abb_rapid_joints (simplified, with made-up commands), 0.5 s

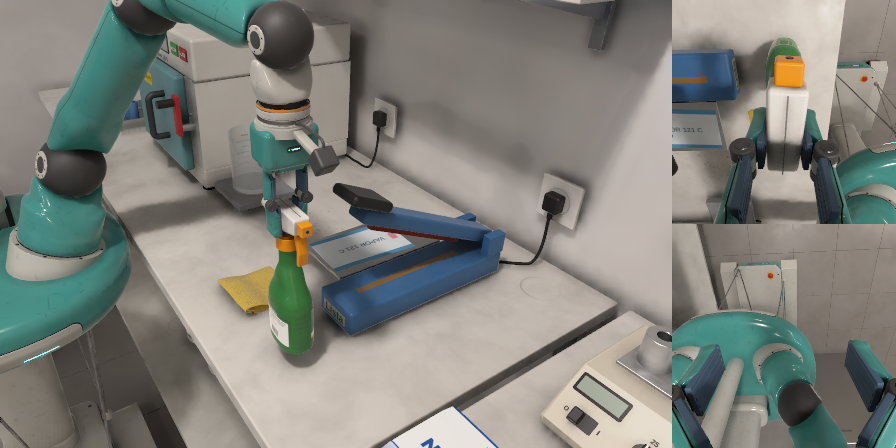R joints -30 1 88 -18 100 28, 346 -170 365, 0 0 -100, 0 -100 0, 96. L joints 11 19 75 -20 82 -13, 482 386 236, 1 0 -100, -6 -100 0, 24. Torso joints 535. Camera 1027 89 596, -71 49 -51, 56 83 2
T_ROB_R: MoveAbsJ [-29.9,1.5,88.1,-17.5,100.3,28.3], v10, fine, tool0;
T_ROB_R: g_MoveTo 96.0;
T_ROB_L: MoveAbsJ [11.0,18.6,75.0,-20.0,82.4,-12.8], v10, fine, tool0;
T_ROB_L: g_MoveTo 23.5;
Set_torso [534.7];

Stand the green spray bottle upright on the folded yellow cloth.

T_ROB_R: MoveAbsJ [-29.9,1.4,88.2,-17.5,100.2,28.3], v10, fine, tool0;
T_ROB_L: MoveAbsJ [19.0,2.7,93.9,-19.3,77.6,-15.7], v300, fine, tool0;
T_ROB_L: g_MoveTo 0.0;
